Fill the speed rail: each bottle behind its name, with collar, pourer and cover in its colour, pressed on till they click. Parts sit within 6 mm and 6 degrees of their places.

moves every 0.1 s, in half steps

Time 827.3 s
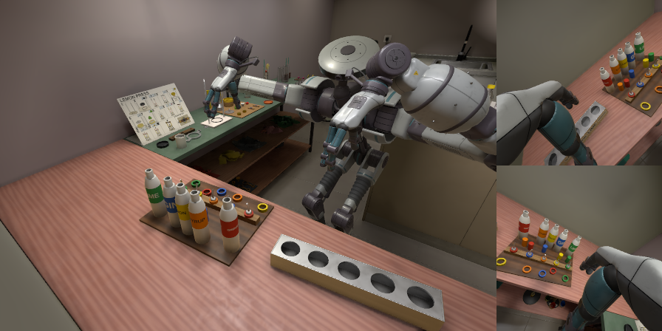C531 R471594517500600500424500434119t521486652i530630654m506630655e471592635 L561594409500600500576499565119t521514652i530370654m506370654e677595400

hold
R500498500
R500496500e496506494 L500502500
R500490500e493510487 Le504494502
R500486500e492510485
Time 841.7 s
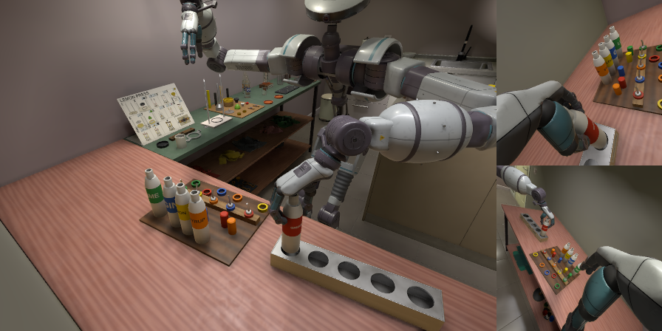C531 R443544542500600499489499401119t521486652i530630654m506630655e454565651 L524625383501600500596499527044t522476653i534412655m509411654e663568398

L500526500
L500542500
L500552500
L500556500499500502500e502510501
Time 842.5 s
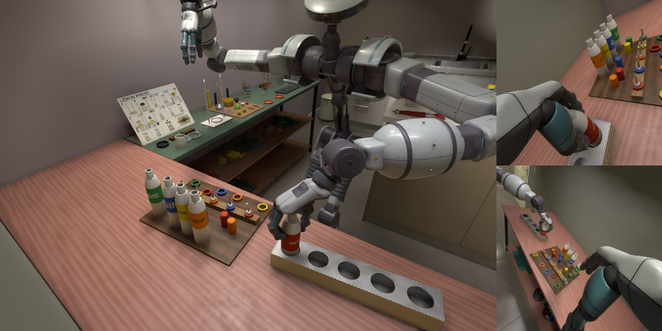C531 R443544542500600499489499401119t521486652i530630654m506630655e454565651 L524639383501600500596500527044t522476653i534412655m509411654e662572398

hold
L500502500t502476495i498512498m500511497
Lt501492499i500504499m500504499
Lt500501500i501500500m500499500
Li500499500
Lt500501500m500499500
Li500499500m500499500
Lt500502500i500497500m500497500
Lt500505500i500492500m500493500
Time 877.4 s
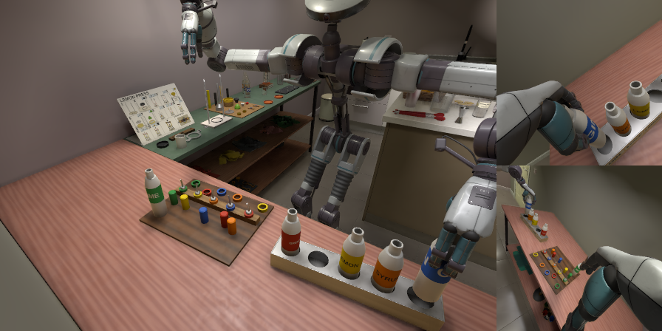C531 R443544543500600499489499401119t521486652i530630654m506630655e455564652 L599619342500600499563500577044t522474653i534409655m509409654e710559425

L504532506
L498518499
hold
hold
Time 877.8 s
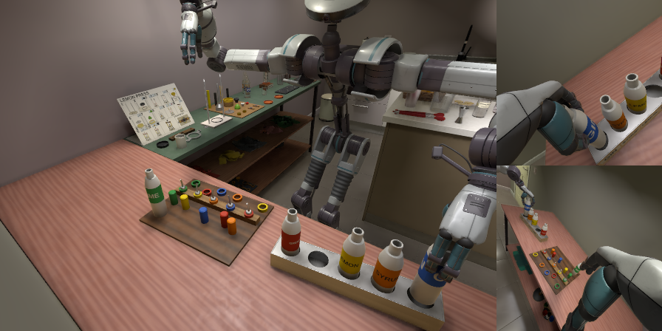C531 R442544542500600500489500401119t521486652i530630654m506630655e455564652 L599624343500600500563499577044t522474653i533409655m509409654e711559426

L502498501
hold
L499504502
L499508502
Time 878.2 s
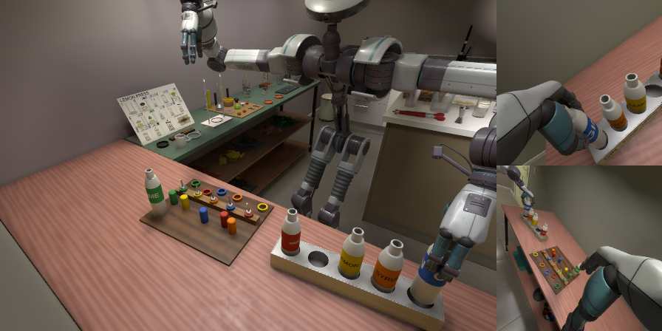C531 R443544542500600499489499401119t521486652i530630654m506630655e455564652 L599624343500600500563500577044t522474653i533409655m509409654e711559426

L499516502
L499524502
L499538502
L500552500
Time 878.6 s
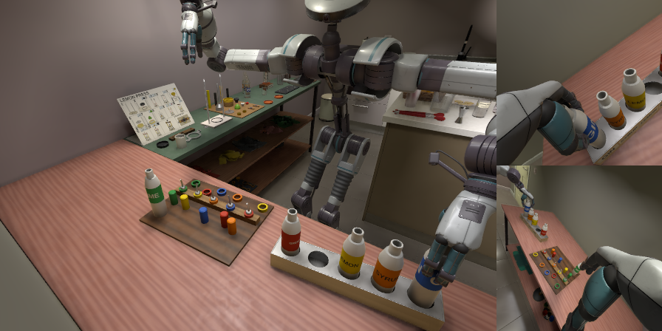C531 R443544542500600499489499401119t521486652i530630654m506630655e455564652 L599629344500600500563499577044t522474653i533409655m509409654e711559426

L500558500
L500550500
L502530501
hold
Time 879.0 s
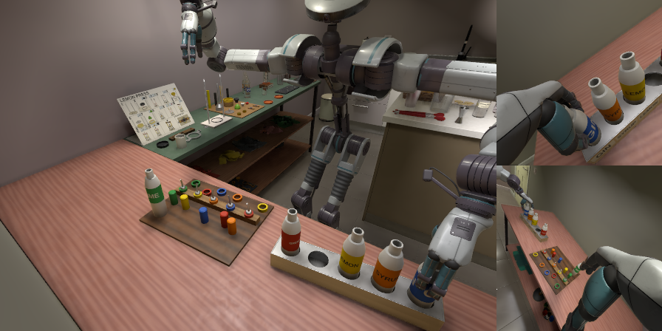C531 R443544542500600499489499401119t521486652i530630654m506630655e455564652 L599639343500600500564499577044t522474653i533409655m509409654e709559424

Lt504467491i498518496
hold
L500502500t503475494i498514497m500512496
Lt501491498i499505499m500504499
Lt500501500i500499500m500499500
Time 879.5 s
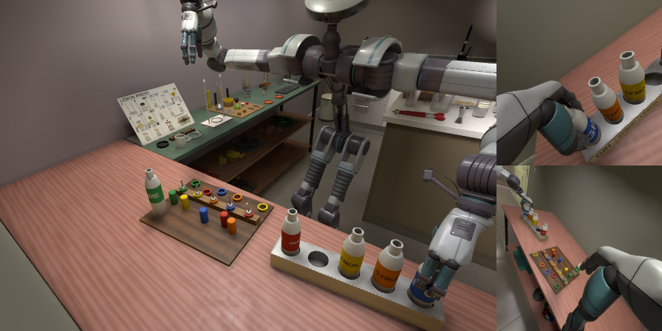C531 R443544542500600499489499401119t521486652i530630654m506630655e455564652 L599639343500600500563500577045t522475653i534409655m509409654e709559424

hold
Li500499500m500499500
Lt501500500i500499500m500499500
Lt500502500i500497500m500497500
Lt500507500i500493500m500493500
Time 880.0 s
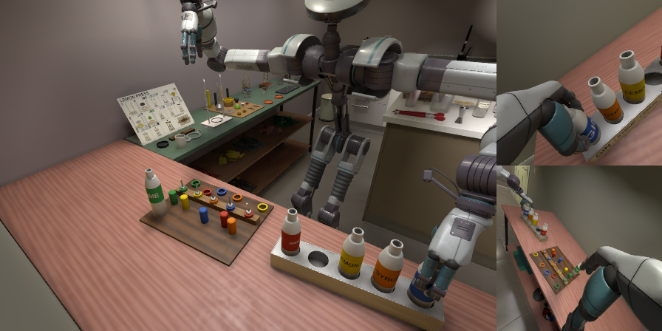C531 R443544542500600499489499401119t521486652i530630654m506630655e455564652 L599640344501600500564499577051t522477653i534406655m509406655e709559424

Lt500511500i500490500m500491500
Lt500508500i500494500m500494500
Lt500503500i500498500
hold
L498496499
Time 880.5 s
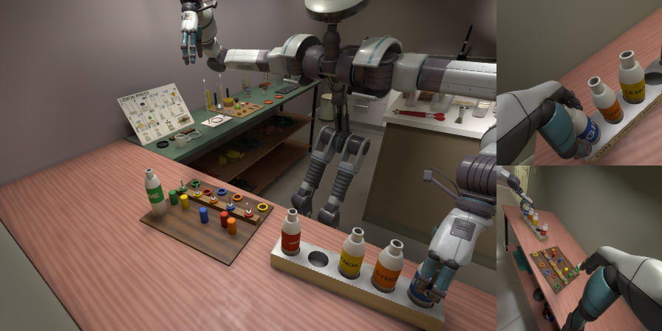C531 R443544542500600499489499401119t521486652i530630654m506630655e455564652 L599640344501600500564500577066t522485653i534399655m509399655e709559424

L498474499
L500448500
L502420501e512500511
L499402502e508504506
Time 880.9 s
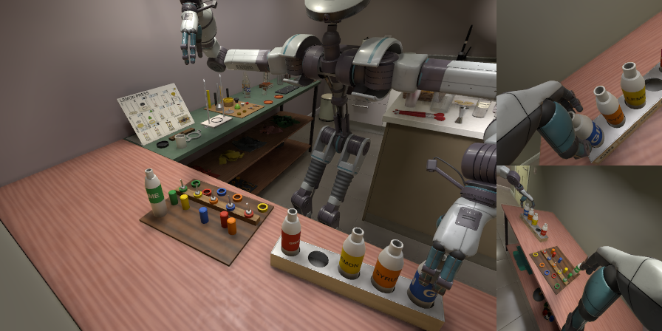C531 R443544542500600499489499401119t521486652i530630654m506630655e454565652 L599630343500600500563500577066t522485653i534399655m509399655e711559426

L496404503
L486416506
L460444522501504498500
L427458537501508498500
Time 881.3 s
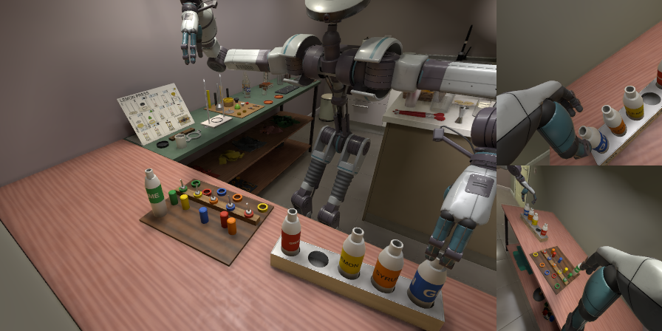C531 R443544542500600499489499401119t521486652i530630654m506630655e455564652 L595612346500600500564500577066t522485653i534399655m509399655e710559425

L409476548501512498500
L402488552500514500500
L401494553500514500500
L401496553500514500500
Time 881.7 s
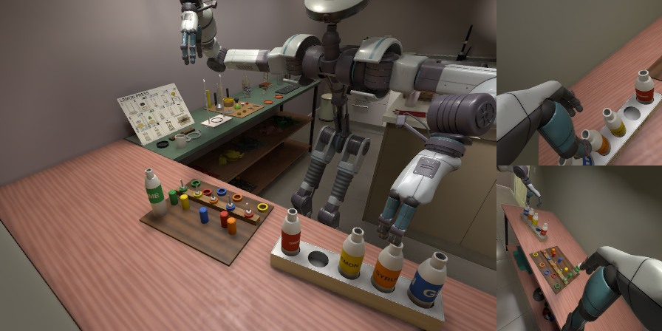C531 R442544542500600500489500401119t521486652i530630654m506630655e454564652 L575609356501600500571499570066t522485653i534399655m509399655e700560416

L401498553500516500500
L401500553500516500500
L400498552500516500500
L399498554501516503500e423504461
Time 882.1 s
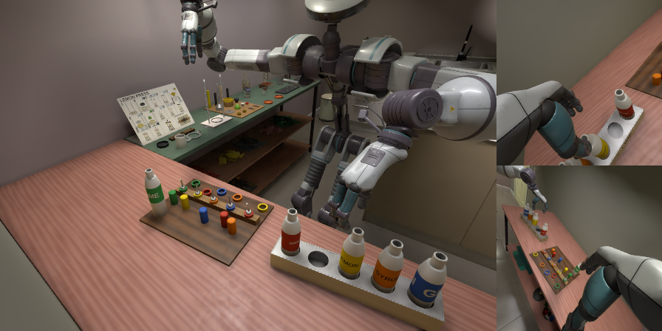C531 R443544542500600500489500401119t521486652i530630654m506630655e455564652 L554608367501600500579499562066t522485653i534399655m509399655e685563407

L401498553502516501500
L401496553500516500500
L401498553499516502500
L401498553499514502500
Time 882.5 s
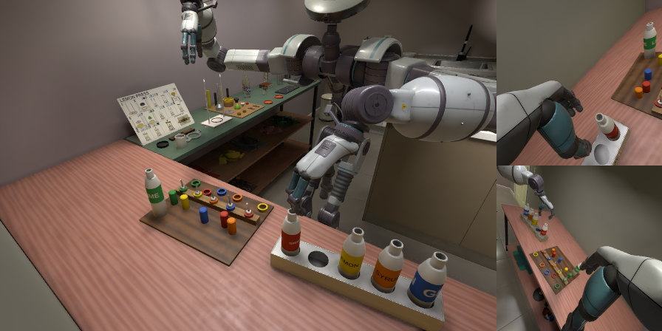C531 R443544542500600500489500401119t521486652i530630654m506630655e454564652 L532608378501600500585499552066t522485653i534399655m509399655e668564400

L401498553500514500500e410502475
L400498552500516500500e406498477
L400498552499516502500e406500482
L401498553500514500500e404504485
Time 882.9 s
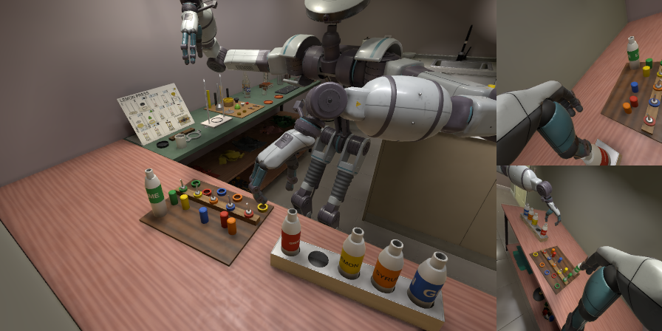C531 R443544542500600500489500401119t521486652i530630654m506630655e454565651 L510608388501600500591499542066t522485653i534399655m509399655e648564394

L401496555500514500500e402504491
L401498553499516502500e402504495
L401498553499516502500e402502500
L401498553500516500500e400502503
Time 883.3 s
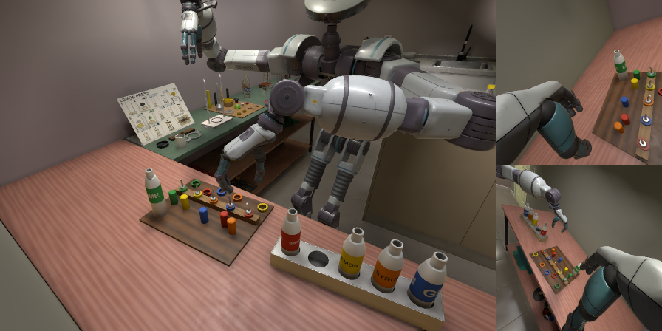C531 R443544542500600500489500401119t521486652i530630654m506630655e454565652 L489607399501600500595499532066t522485653i534399655m509399655e626565393

L401496553501516503500e402500509
L401498553499516502500e402502513
L401498553499514502500e402500518
L401498555499514502500e399500523
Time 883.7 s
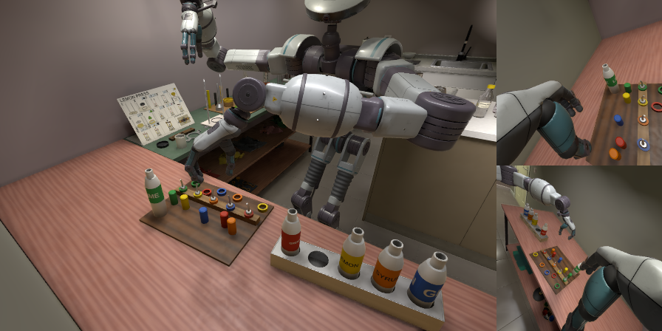C531 R443544542500600500489500401119t521486652i530630654m506630655e454565652 L470606409501600500598499522066t522485653i534399655m509399655e604565395

L401498555499516502500e402500527
L401498553499516502500e399500532
L401500553500514500500e402502538
L400496552501514503500e402498543
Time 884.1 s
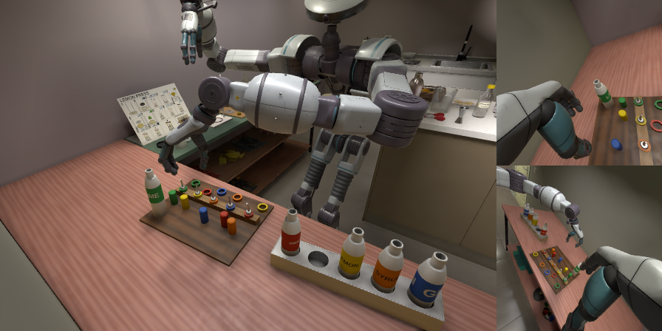C531 R443544542500600500489500401119t521486652i530630654m506630655e454565651 L446606421502600500600498510066t522485653i534399655m509399655e582565402

L400496552501516503500
L401500553499516502500
L401498553499514502500
L402504552499514502500e407498565
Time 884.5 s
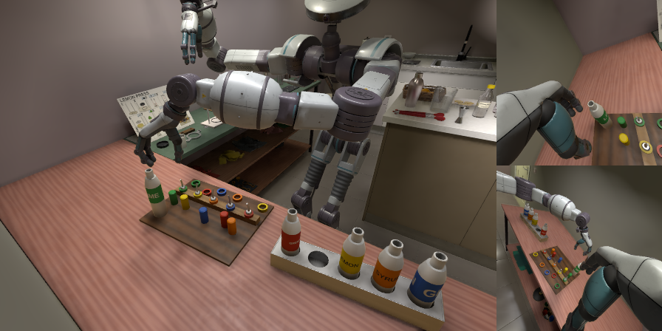C531 R443544542500600500489500401119t521486652i530630654m506630655e454565651 L425606432502600500600498498066t522485653i534399655m509399655e561565413

L409518548499512502500e415502567
L421528541499508502500e428508562
L449534526499504502500
L477534511
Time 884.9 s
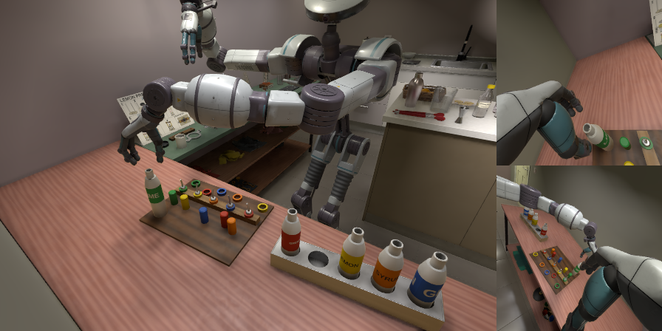C531 R442544543500600500489500401119t521486652i530630654m506630655e454565652 L408611441502600500600498491066t522485653i534399655m509399655e545566426

L496522498
hold
L501500498499500502500
hold
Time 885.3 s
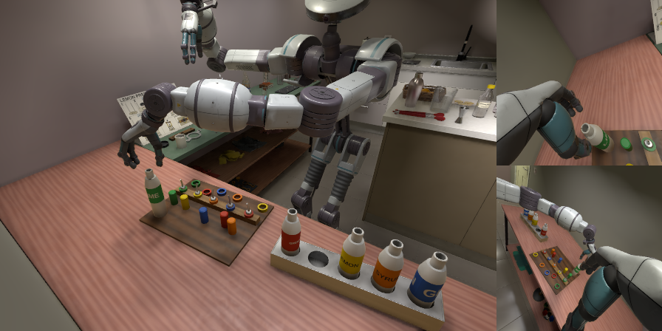C531 R443544542500600499489499401119t521486652i530630654m506630655e454565652 L408613441501600500600499491066t522485653i534399655m509399655e545568426

L499504502
L501516498
L501534494
L501554494
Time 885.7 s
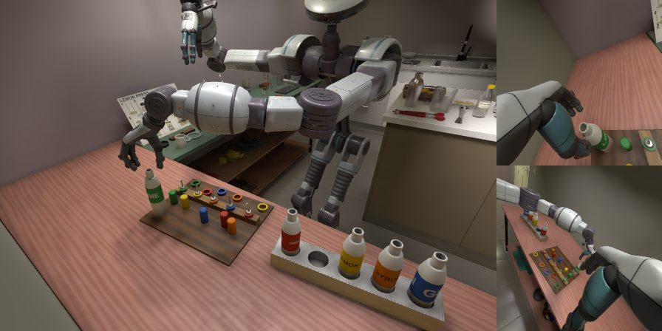C531 R443544542500600499489499401119t521486652i530630654m506630655e454565652 L407617441501600500600499491066t522485653i534399655m509399655e545570426

L499570497
L500578500e503536504
L499576502e503532504
L500562500
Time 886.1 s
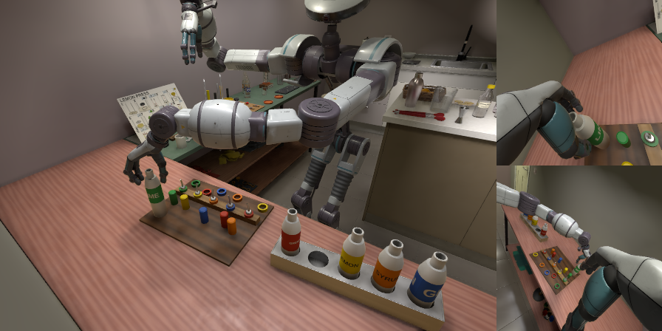C531 R443544542500600499489499401119t521486652i530630654m506630655e454564652 L407632440501600500600499491066t522485653i534399655m509399655e546577427

L500550500
L498524499
L500506500
hold
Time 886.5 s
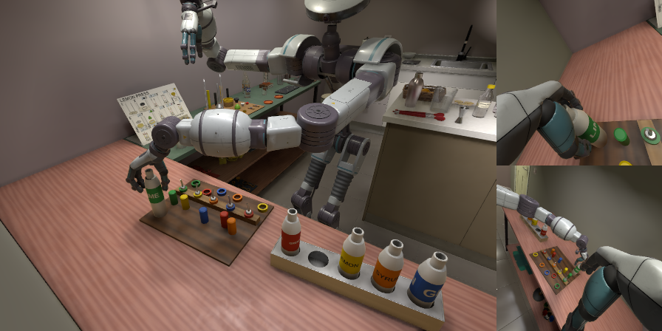C531 R443544542500600499489499401119t521486652i530630654m506630655e454565652 L407639440501600500600499491066t522485653i534399655m509399655e546581427

hold
Lt500497500i500502500m500502500
Lt500494500i500505500m500505500
Lt500491500i500508500m500509500
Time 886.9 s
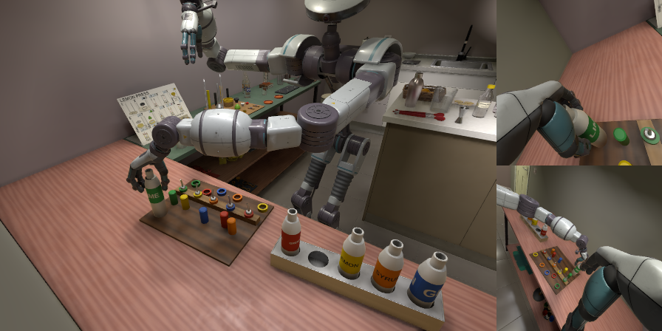C531 R443544542500600499489499401119t521486652i530630654m506630655e454565652 L407639440501600500600499491059t522482653i534402655m509402655e546581427

Lt500489500i500510500m501511500
L500500500t500490500i500511500m501511500
Lt500493499i499504499m500503499
Lt501478495i499510498m499508497
Lt503463489i498516496m499514494
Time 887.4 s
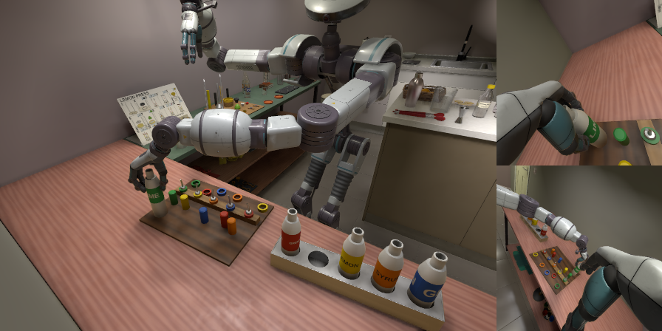C531 R443544542500600499489499401119t521486652i530630654m506630655e454565652 L408639440501600500600499491045t521475653i534408655m509410654e546581427

L500496500t504462488i498519495m499516494
L500478500t504461487i498523494m499520493
L502456501
L510430498
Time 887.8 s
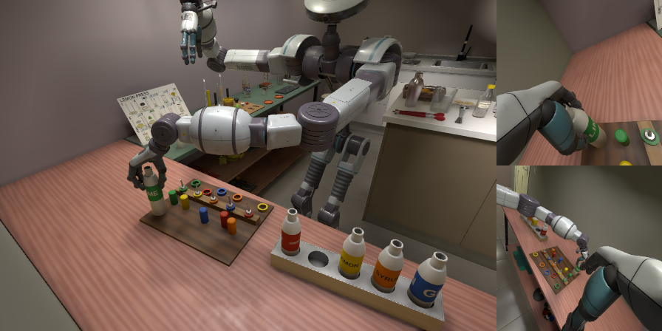C531 R442544542500600499489499401119t521486652i530630654m506630655e454565652 L407635440501600500600499491043t521473653i534408654m508410654e546579427

L521414495e519454476
L541410489500498500500t504463488i497522495m500519494e536452460
L563418487500494500500e556458447
L586440481501490498500t504465489i497521495m500517494e574472439
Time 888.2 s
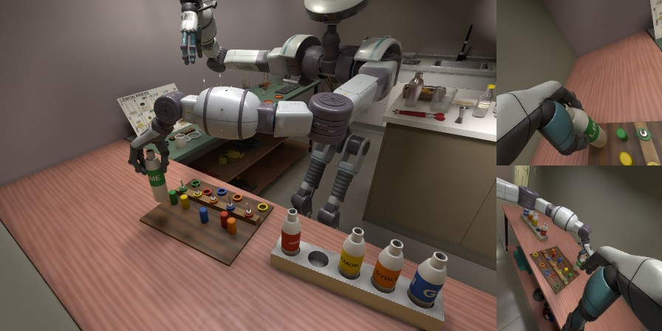C531 R442544542500600499489499401119t521486652i530630654m506630655e454565652 L415617439500600499600500493043t521473653i534408655m509410654e553570419

L597456477501488498500t504467490i497520496m499517495e586478436
L604478476503486499500t503468491m499516495e594488438
L608490476501486498500i498519496e597494441
L609496474501486498500t503469491e600498448
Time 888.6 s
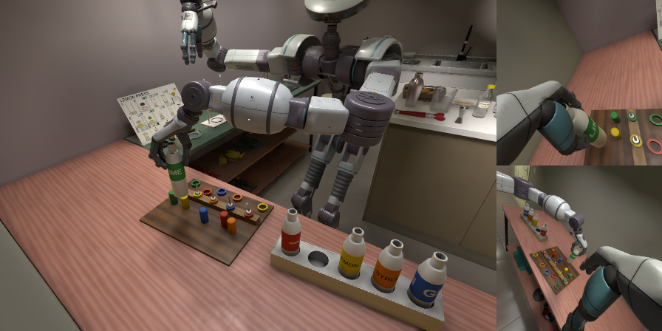C531 R443544542500600499489499401119t521486652i530630654m506630655e454565652 L437611434500600499600500503043t522473653i534408655m508410654e573567406

L609504474501486498500e599502454
L607502474501486498500t503470492m500515496e599500460
L609506474502488496500e599500465
L608504472501488498500e600500470
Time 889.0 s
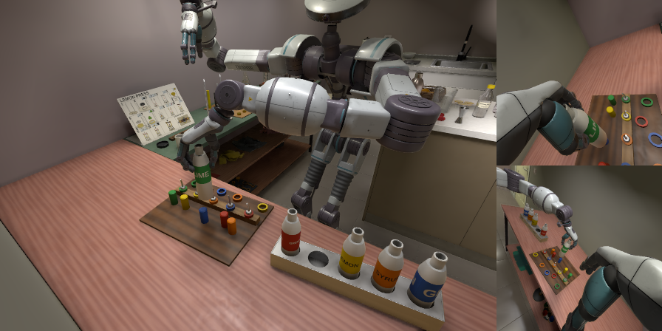C531 R443544542500600499489499401119t521486652i530630654m506630655e454565652 L460611429500600499599500513043t522473653i534408655m509410655e595567397

L607502471501486498500e605500474
L607502471501486498500t503471492i498517496m500514495e602498480
L608506472501486498500e605498483
L609506470501486498500e606500489
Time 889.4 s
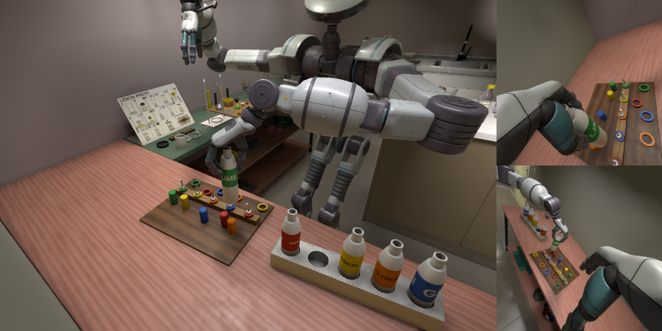C531 R443544542500600499489499401119t521486652i530630654m506630655e454565652 L480612425500600499598500522043t522474653i534409655m509411654e617567393

L607504469501486498500t503469491i498518496e608498494
L607504466501486498500e607496500
L607506466502486496500e607496505
L606504468501486498500e609494510
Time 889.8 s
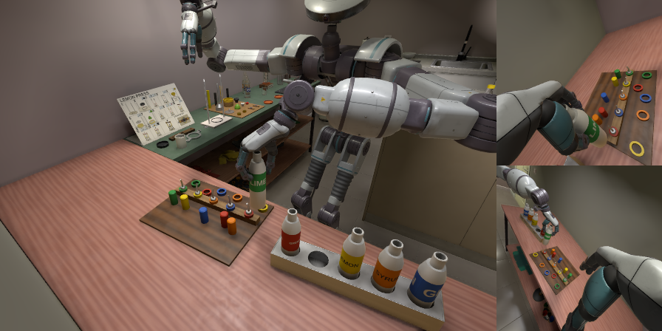C531 R443544542500600499489499401119t521486652i530630654m506630655e454565652 L505613418500600500594500533043t522474653i534409655m509411654e640567393

L606502468501486498500e608494516
L604502463501486498500e610492522
L601502459501486498500e612490527
L599504454501486498500
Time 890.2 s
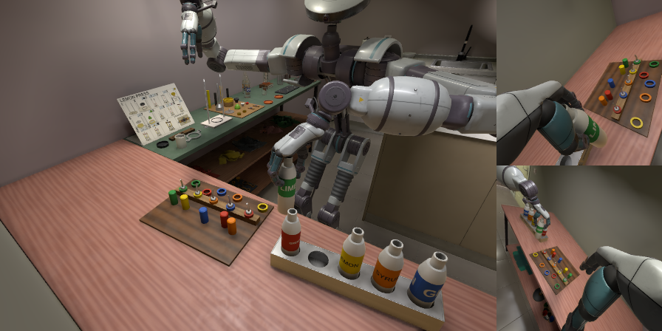C531 R443544542500600499489499401119t521486652i530630654m506630655e454565652 L528613410500600500590500543043t522474653i534409655m509411654e664565398

L596502448501486498500
L587502439501486498500
L571500430500486500500
L541502422500488500500
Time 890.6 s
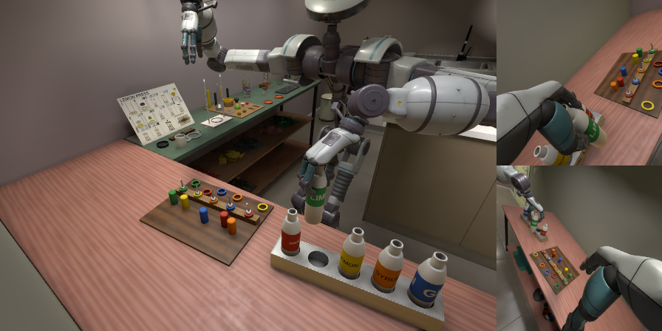C531 R443544542500600499489499401119t521486652i530630654m506630655e454565652 L546614398500600500586500552043t522474653i534409655m509411654e684563407

L513502417501490498500
L485506410501488498500
L469514410498488499500
L471528429498492499500e468504484
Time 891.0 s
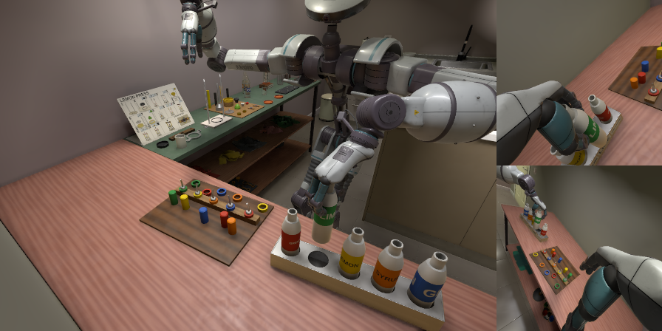C531 R443544542500600499489499401119t521486652i530630654m506630655e454565652 L546616380501600501581499559043t522474653i534409655m509411654e682565405

L482536451
L492534476497498501500
L498528495
L499516502
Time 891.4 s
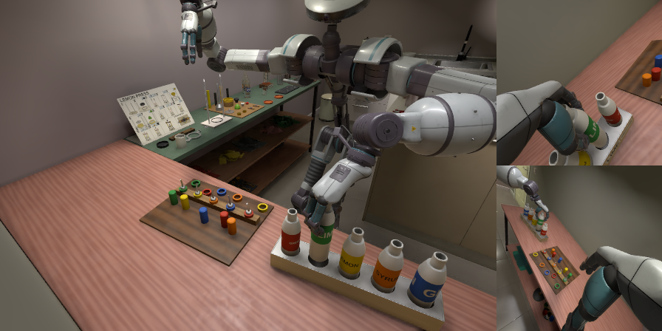C531 R443544542500600499489499401119t521486652i530630654m506630655e454564652 L544622373501600501580499560043t522474653i534409655m509411654e678566404

hold
hold
L500498500
hold
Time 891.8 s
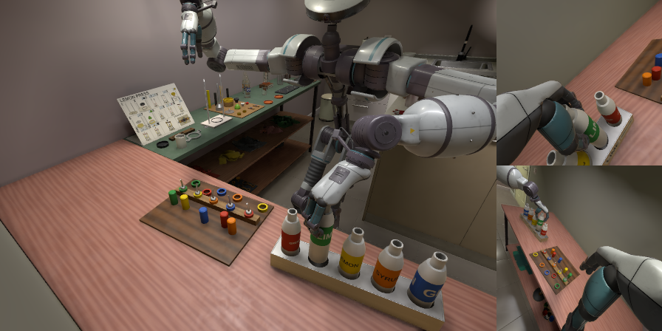C531 R443544542500600499489499401119t521486652i530630654m506630655e455564652 L544624373501600500580499560043t522474653i534409655m509411654e678566404

L503502499
L504508497
L501516498
L500524500t504468491m499514495
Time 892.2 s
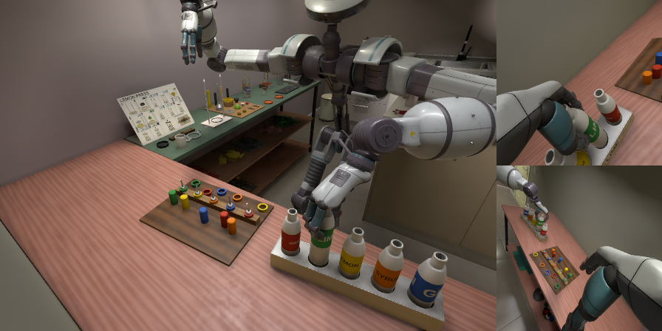C531 R443544542500600499489499401119t521486652i530630654m506630655e455564652 L544626373501600500580499560043t522474653i534409655m509411654e679566404

L500540500
L500552500
L500556500
L500550500
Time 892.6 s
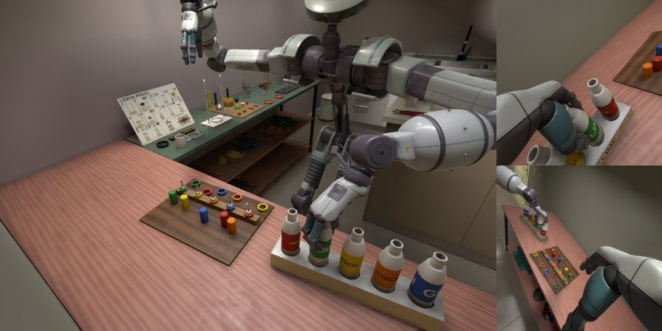C531 R443544542500600499489499401119t521486652i530630654m506630655e455564652 L544637372501600500580499560043t522474653i534409655m508411654e678569404

L500530500i497519496
L499510502
hold
Lt503467490m500515495
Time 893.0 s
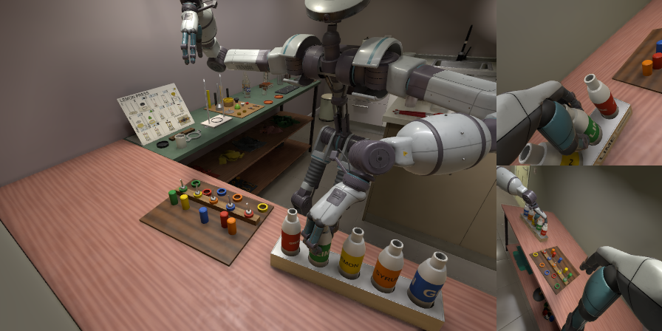C531 R443544542500600499489499401119t521486652i530630654m506630655e455564652 L544639373501600500580499560043t522474653i533409655m508411654e678569404

L500502500t502474494i498515497m500511497
Lt501491499i499505499m500504499
Lt500501500i500499500m500499500
hold
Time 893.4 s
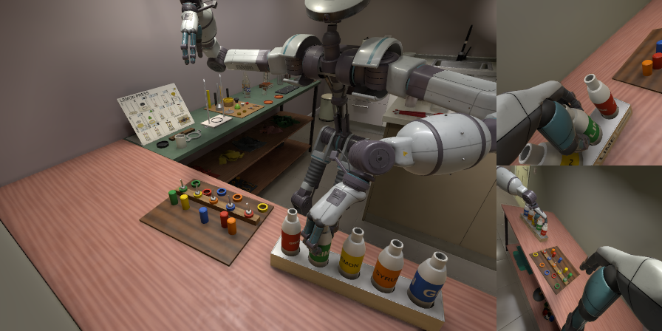C531 R443544542500600499489499401119t521486652i530630654m506630655e455564652 L544639373501600500580499560047t522475653i533407655m508410654e678569404

Li500499500m500499500
Lt500501500
Lt500502500i500497500m500497500
Lt500507500i500494500m500493500
Lt500509500i500491500m500490500
Lt499506500i500495500m501494500
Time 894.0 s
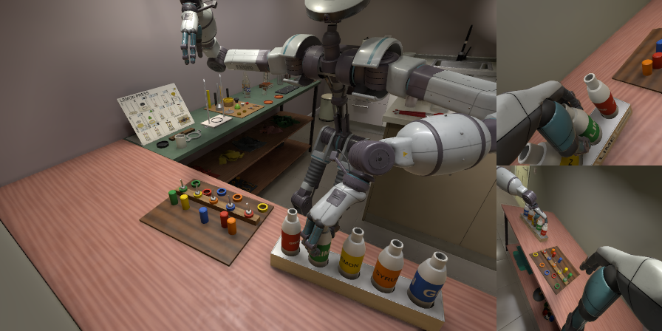C531 R443544542500600499489499401119t521486652i530630654m506630655e455564652 L544640373501600500580499560059t522482653i534401655m508403655e678570404

Li500499500
Li500502500
L500496500t500499500
L500476500
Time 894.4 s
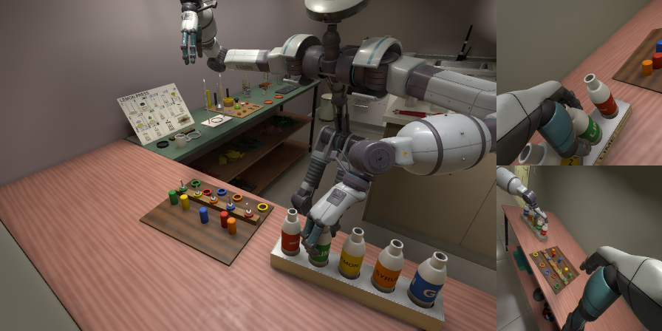C531 R443544542500600499489499401119t521486652i530630654m506630655e455564652 L544639373501600500580499560063t521484653i534400655m509400654e678570404

L500448500
L500418500e504476500
L499398502
L497390505
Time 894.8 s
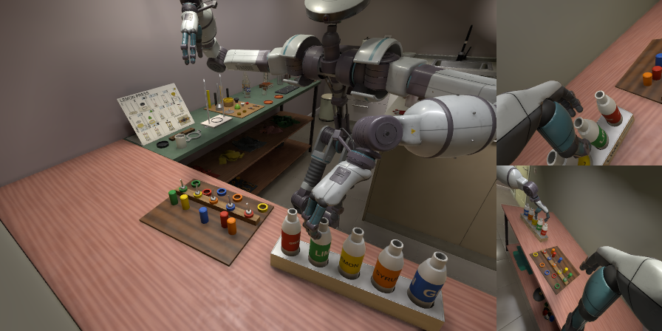C531 R443544542500600500489500401119t521486652i530630654m506630655e454565652 L544624373501600500580500560063t521483653i534400655m509400654e679566404

L491398513
L477424533501506498500
L459454555500510500500
L443490574500516500500e455498482
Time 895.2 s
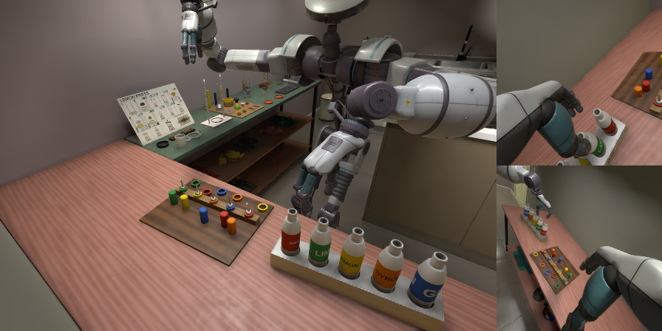C531 R443544542500600499489499401119t521486652i530630654m506630655e454565652 L539607379500600500582500557063t522483653i534400655m509400654e675563402

L435512584500518500500e443502480
L433526589501520498500e437508479
L434534587501520498500e434514480
L434536587502520501500e433514482
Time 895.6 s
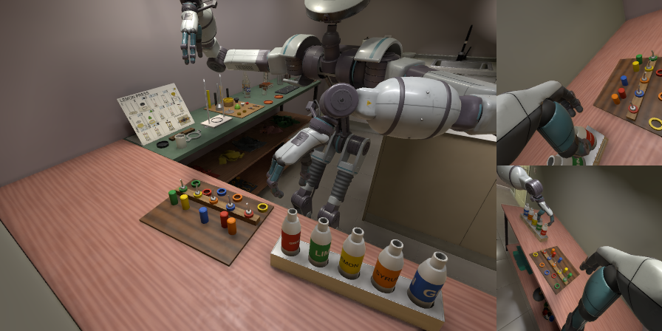C531 R443544542500600500489499401119t521486652i530630654m506630655e454564652 L523613400501600500590499543063t522483653i534400655m509400654e662565398

L434536586502520501500e429516485
L434534586502520501500e424518486
L432534587499520502500e423518488
L434538587500520500500e418522490
